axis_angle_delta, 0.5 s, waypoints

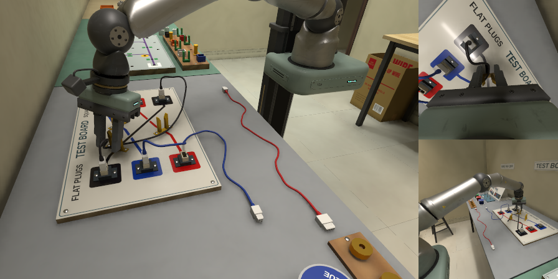R 335 -707 841, 8 -19 -98, -57 -82 11, 26. Camera 823 -648 1172, -78 27 -57, 30 95 4

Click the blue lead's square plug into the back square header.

position: 2.9 4.6 6.6; rotation: 0.19 -0.41 0.89 5.7
